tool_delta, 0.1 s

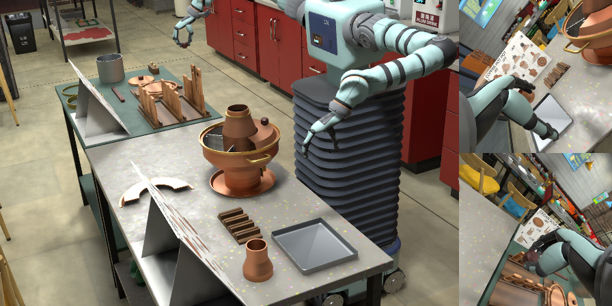R -222 571 2211, 0 100 -1, -99 0 -14, 17, tips 13 24 104, 19 55 105, 4 53 105. L 209 702 1428, 0 100 -1, 94 0 33, 81, tips 12 10 103, 18 -89 104, 4 -89 105. Base. Camera 1687, -3 44 90, 100 7 0

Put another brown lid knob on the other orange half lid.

R501500500500500500485t504525490i498481493m500494497 L500500501500500500500t501500500i500500500 B507516529
